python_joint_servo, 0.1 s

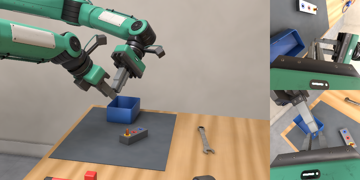R joints 86 22 -103 92 -118 34 32, 674 69 99, 42 57 -70, 80 -59 0, 22. L joints 77 31 -85 67 127 -71 -5, 689 90 112, -19 -71 -68, -42 -57 71, 5. Torso joints 615. Camera 989 -940 424, -22 93 -28, 97 24 3
right.servo_j([1.505, 0.384, -1.805, 1.612, -2.056, 0.588, 0.563])
right.gripper.move(0.022)
left.servo_j([1.351, 0.538, -1.486, 1.168, 2.218, -1.234, -0.079])
left.gripper.move(0.005)
torso.move(0.615)

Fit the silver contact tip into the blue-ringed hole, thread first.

right.servo_j([1.506, 0.389, -1.805, 1.619, -2.058, 0.590, 0.566])
left.servo_j([1.352, 0.541, -1.485, 1.170, 2.218, -1.235, -0.078])
left.gripper.move(0.000)
